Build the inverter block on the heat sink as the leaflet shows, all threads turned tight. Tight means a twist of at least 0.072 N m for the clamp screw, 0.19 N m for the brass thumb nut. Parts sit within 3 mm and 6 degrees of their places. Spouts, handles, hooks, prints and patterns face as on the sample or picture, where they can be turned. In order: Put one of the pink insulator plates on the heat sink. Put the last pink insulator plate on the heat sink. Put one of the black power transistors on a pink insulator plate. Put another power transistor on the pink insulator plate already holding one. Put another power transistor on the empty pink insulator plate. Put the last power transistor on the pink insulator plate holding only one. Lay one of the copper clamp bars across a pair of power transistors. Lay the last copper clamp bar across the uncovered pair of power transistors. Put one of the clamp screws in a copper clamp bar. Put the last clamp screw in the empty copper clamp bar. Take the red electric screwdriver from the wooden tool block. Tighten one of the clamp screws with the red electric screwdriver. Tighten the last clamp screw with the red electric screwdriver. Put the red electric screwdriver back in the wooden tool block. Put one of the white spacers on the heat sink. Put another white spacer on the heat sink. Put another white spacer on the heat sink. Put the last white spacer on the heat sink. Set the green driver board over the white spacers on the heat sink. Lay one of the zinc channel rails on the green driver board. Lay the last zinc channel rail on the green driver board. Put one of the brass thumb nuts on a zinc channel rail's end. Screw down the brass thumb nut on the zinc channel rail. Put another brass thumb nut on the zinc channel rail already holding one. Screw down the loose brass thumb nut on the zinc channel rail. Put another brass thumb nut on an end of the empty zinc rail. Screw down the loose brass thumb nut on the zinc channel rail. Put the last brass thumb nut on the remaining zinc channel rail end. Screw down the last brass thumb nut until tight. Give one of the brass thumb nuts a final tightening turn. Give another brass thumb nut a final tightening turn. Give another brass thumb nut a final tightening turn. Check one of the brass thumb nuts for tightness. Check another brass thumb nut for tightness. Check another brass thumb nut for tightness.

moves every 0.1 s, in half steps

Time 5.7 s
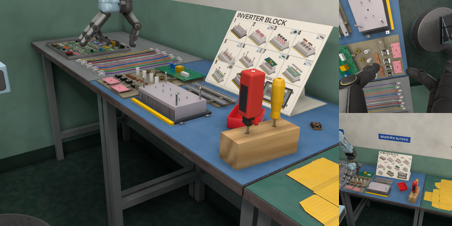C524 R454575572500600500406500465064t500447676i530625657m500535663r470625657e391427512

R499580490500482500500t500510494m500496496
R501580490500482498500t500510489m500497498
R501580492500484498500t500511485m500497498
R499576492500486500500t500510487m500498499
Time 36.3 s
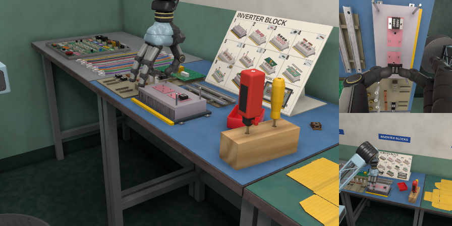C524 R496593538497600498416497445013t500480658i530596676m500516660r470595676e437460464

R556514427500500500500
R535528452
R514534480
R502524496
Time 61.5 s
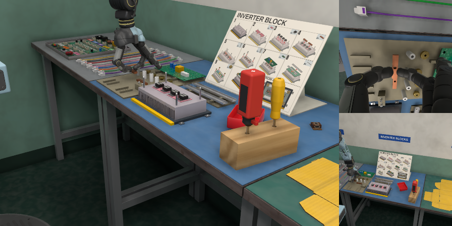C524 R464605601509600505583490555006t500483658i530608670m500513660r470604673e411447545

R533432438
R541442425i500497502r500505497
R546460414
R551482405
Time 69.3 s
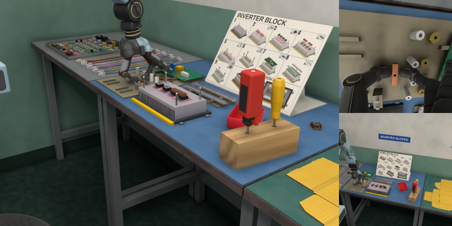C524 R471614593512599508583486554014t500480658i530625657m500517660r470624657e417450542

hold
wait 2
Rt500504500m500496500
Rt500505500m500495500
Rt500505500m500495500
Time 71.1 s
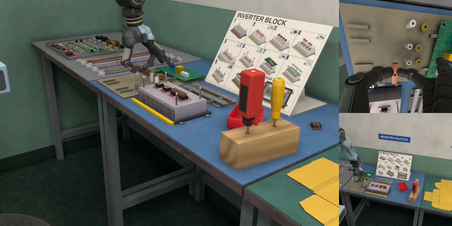C524 R475600585512599508583485554006t500483658i530607670m500513660r470609669e412441531

R539448409i500494503r500492505
R546474398i500494503r500492504
R548490394i500494503
R544502394
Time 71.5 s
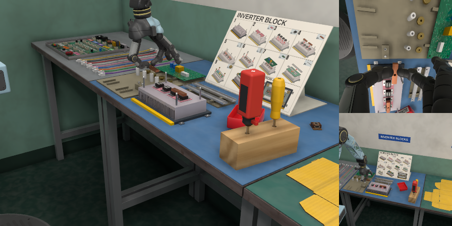C524 R484592564512599508583485554006t500483658i530599674m500513660r470599674e412437516

R542510398i500496502r500496502e525506443
R534520417
R522532447
R511530476
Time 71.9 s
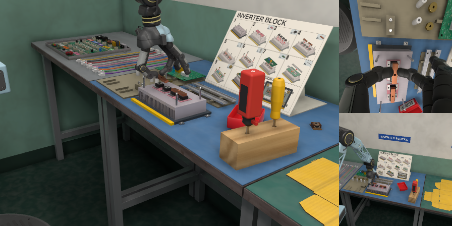C524 R492596546512599508583486554006t500483658i530596676m500513660r470595676e417439507

R503516492
hold
hold
hold
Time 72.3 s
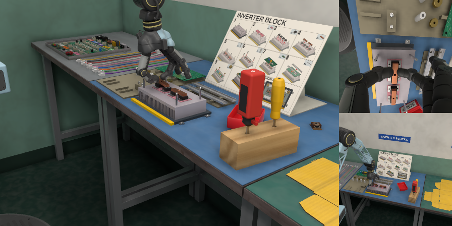C524 R492598545512599508583486554006t500483658i530596676m500513660r470595676e419440507

R502502498490500499500
R504504498480500500500
R502506502
R502506500494500499500
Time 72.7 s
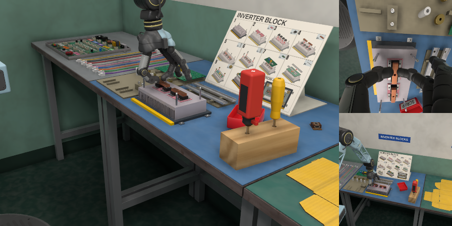C524 R492599545512599499583491555006t500483658i530596676m500513660r470595676e418441514

hold
hold
R500500502
hold
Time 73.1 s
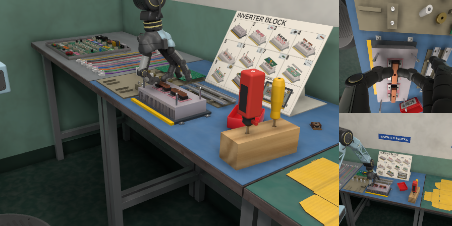C524 R493600545512599499583490555006t500483658i530596676m500513660r470595676e418441515

Rt500505497i500499500m500493496
Rt500502499m500497499
Rt500499500i500501500m500501500
Ri500501500
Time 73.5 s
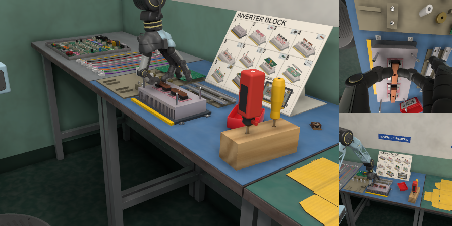C524 R493600545512599499583490555006t500483658i530595676m500513661r470595676e419441515

Rt500498500m500502500
Rt500496500i500511494m500504500r500511494
Rt500497500i500517490r500517491
Ri500520487r500520488
R500496500i500516489r500516489
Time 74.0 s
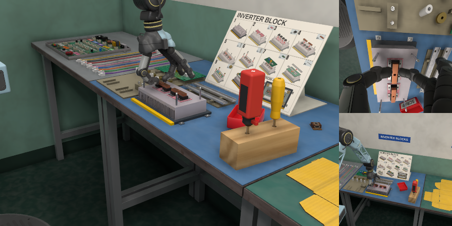C524 R493600545512599499583490555014t500480658i530611667m500517660r470611668e419441515

R498482502i500512491r500512491
R495466507500500502500i500507494r500508493
R479468527500500504500i500504496r500505496
R463484547501500508500
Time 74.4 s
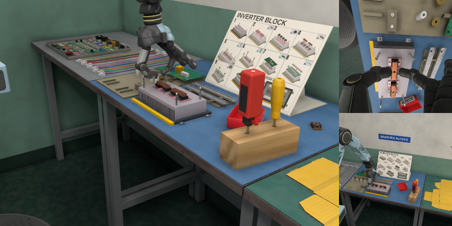C524 R491595547511599499583491555014t500480658i530623658m500517660r470623658e415439514

R450496566501500512500
R443500575501502512500t500501500i500501499
R446514571501502512500
R455530558501500510500
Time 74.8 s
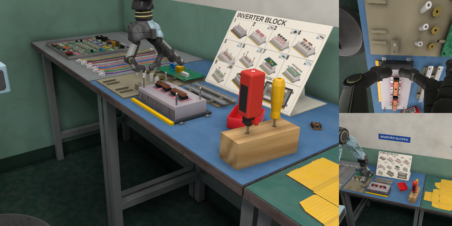C524 R479595562503600499584498554014t500480658i530624657m500517660r470624657e414439520

R476540533
R490538513500500504500r500500499
R498522502
R500508498r500501499
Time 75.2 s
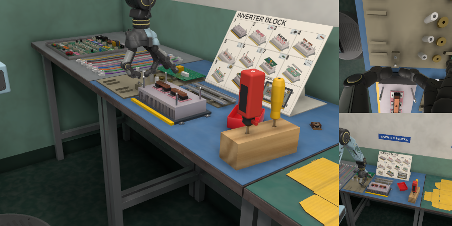C524 R476602566500600499584500554013t500481658i530624657m500517660r470623658e418443524

hold
hold
R502518498
R500534496
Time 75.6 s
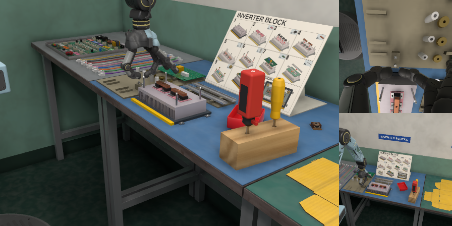C524 R476604566500600500584500554013t500481658i530624657m500517660r470625657e419444524

R500532498
R500520498
R500510500
hold
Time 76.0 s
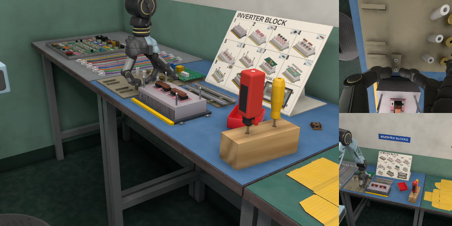C524 R476609566500600500584500554013t500481658i530624657m500517660r470625657e421446525

hold
hold
Rt500503500m500496500
Rt500505500m500494500
hold
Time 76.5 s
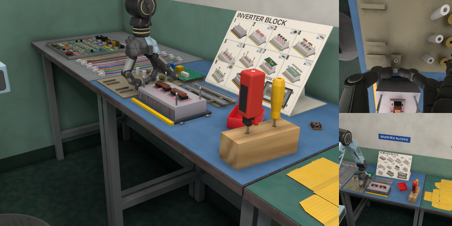C524 R476609566500600500584500554008t500483658i530624657m500514661r470625657e421446525

Rt500504500m500494500
Rt500504500m500494500
Rt500499500m500499500
Rt500501498i500498502m500497497r500498502
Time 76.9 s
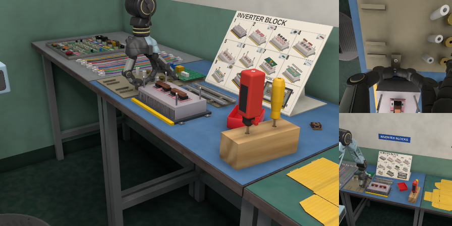C524 R476609566500600500584500554002t500485659i530624657m500511661r470625657e421446525

Rt500502498i500496504m500495496r500493506
R500498498t500502498i500493506r500493506
R500494498t500504498i500492506m500494497r500492506
R500490500i500492506r500492506
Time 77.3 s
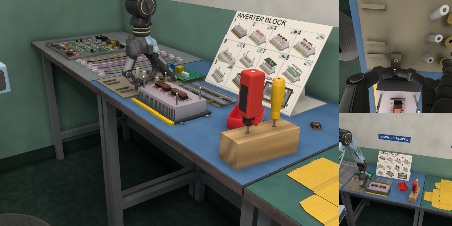C524 R476608566500600500584500554001t500485658i530618662m500510660r470618663e421446525

R500484500i500492506r500492506
R500478500i500492505r500492505
R500474500i500492505r500492505
R502470498i500492505r500492505
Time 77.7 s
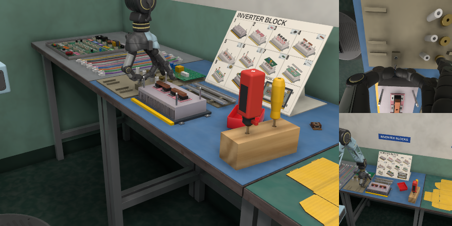C524 R476604566500600500584500554001t500485658i530608669m500510660r470607670e419444524

R507464491500502500500i500492505r500492505
R516454478500506500500i500492504r500492504
R526444465500512500500i500492504r500495502
R538446451500516500500
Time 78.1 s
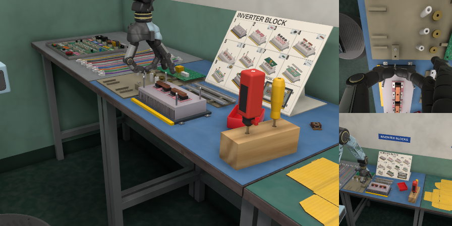C524 R479594561500600500586500550001t500485658i530598674m500510660r470598675e414439519

R551462438500520500500i500496502r500497501
R556482429500522500500
R554494429500522500500e520508467
R544504444500518500500
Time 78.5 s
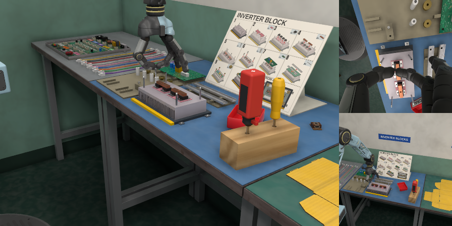C524 R490589547500600500593500536001t500485658i530595676m500510660r470596676e415439512

R530514462500512500500
R516516482
R505508493
hold
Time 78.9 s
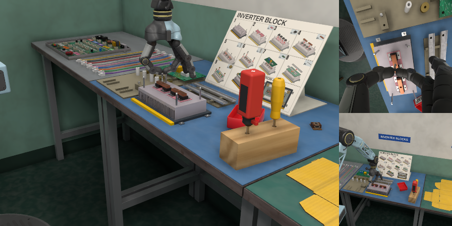C524 R494592542500600500595500531001t500485658i530595676m500510660r470595676e419441510

hold
hold
R502502496496502500500
R503506496494500501500
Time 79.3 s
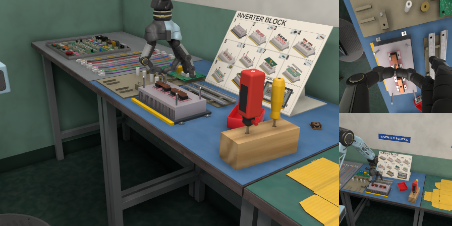C524 R494592542500600499595500531001t500485658i530595676m500510660r470595676e419441511

R504510498494500501500
R502512500
R500514500
R500516500
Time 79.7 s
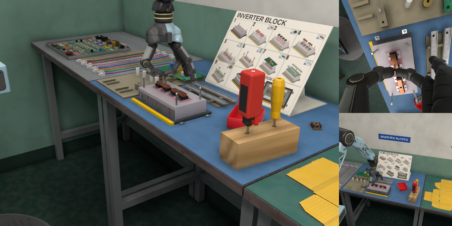C524 R495594541500600497595501531001t500485658i530595676m500510660r470595676e420442513

R500518500
R498516502
R498514500
R500512500
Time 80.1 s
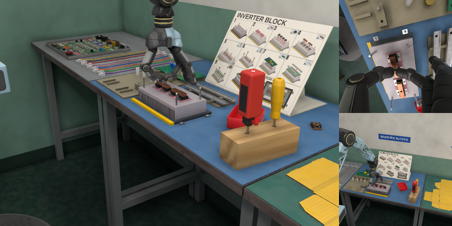C524 R495598542500600497595501531001t500485658i530595676m500510660r470595676e422444514

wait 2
Rt500503498m500496498
Rt500501499m500499499
Rt500499500m500501500
hold
Rt500498500m500501500
Rm500502500
Rt500496500m500504500
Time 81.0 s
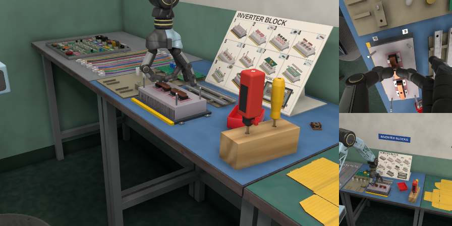C524 R495598542500600497595501531004t500484658i530595676m500511660r470595676e423444514

Rt500496500i500505497m500506500r500505497
Rt500498500i500516491r500515492
Ri500517491r500517490
R498498500i500516490r500520487
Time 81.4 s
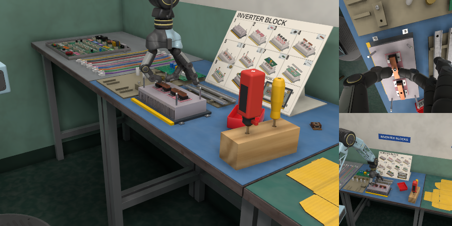C524 R495598542500600497595501531012t500481657i530608669m500517660r470608669e423444514

R493484509502498500500i500514490r500515489
R484472522502494500500i500512491r500511492
R465478546502488500500
R448492571502482502500i500504497r500502498
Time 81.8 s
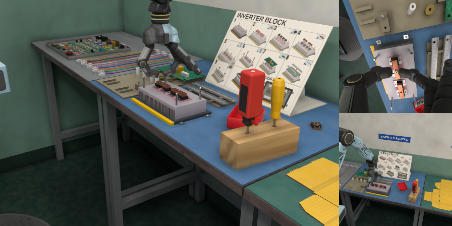C524 R491595546500600498594501535012t500481657i530623658m500517660r470624657e419442514

R438500584502480502500
R434502586502480500500r500501499
R437512582502480500500r500505496
R446526571502482500500i500502498r500505496
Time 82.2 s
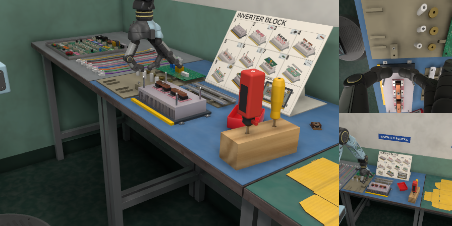C524 R477595564500600499587500549012t500481657i530623659m500517660r470623659e414440521

R464538549502488500500r500502498
R479536529502492500500
R491524511r500501499
hold
